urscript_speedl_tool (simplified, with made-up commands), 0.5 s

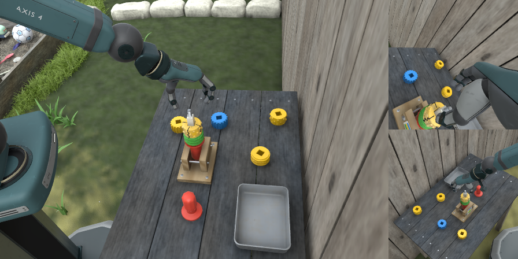R -73 517 598, 0 100 1, 96 0 26, 63, tips 15 8 124, 21 86 125, 4 86 126. Camera 1533, -9 72 69, 99 12 0

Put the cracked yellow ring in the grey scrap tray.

speedl(in_tool([-0.014, -0.013, 0.130, 0.00, 0.01, 0.04]), a=5)
rq_move(125)
set_thumb([-0.001, 0.012, 0.000])
set_index([0.000, -0.015, 0.000])
set_middle([0.000, -0.015, 0.000])
